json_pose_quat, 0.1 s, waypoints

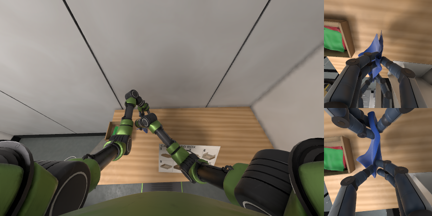R 472 144 210, 23 -1 -97, -2 -100 1, 0, tips 0 -12 145, 12 3 148, -12 4 146. L 556 144 212, -24 1 -97, -1 -100 0, 0, tips 0 12 146, 12 -4 146, -12 -4 148. Base. Camera 105 2 1020, 56 0 -83, -1 -100 0
{"right": {"position": [0.472, 0.144, 0.210], "rotation": [0.006, 0.993, -0.007, 0.118], "gripper": 0.000, "thumb": [0.000, -0.012, 0.145], "index": [0.012, 0.003, 0.148], "middle": [-0.012, 0.004, 0.146]}, "left": {"position": [0.556, 0.144, 0.212], "rotation": [0.003, -0.993, 0.005, 0.120], "gripper": 0.000, "thumb": [0.000, 0.012, 0.146], "index": [0.012, -0.004, 0.146], "middle": [-0.012, -0.004, 0.148]}, "base": [0.000, 0.000, 0.000]}

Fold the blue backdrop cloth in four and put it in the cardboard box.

{"right": {"position": [0.471, 0.143, 0.209], "rotation": [0.005, 0.993, -0.007, 0.117], "thumb": [0.000, 0.000, 0.140], "index": [0.012, -0.009, 0.142], "middle": [-0.012, -0.004, 0.143]}, "left": {"position": [0.556, 0.142, 0.212], "rotation": [0.002, -0.993, 0.003, 0.120], "thumb": [0.000, 0.001, 0.141], "index": [0.012, 0.003, 0.143], "middle": [-0.012, 0.008, 0.142]}, "base": [0.001, 0.083, -0.003]}
